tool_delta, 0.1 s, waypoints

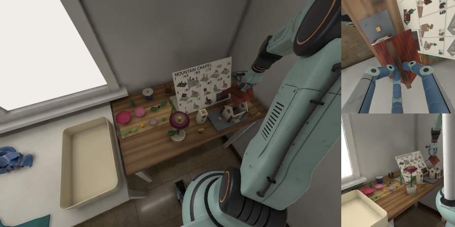R 398 516 501, 7 99 15, 46 -17 87, 5, tips 0 -8 145, 14 10 146, -7 0 143. Base. Camera 763, 0 84 54, 100 0 0

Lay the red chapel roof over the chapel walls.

R480489519505498504503t502515491i474481479m519494486 B499500500
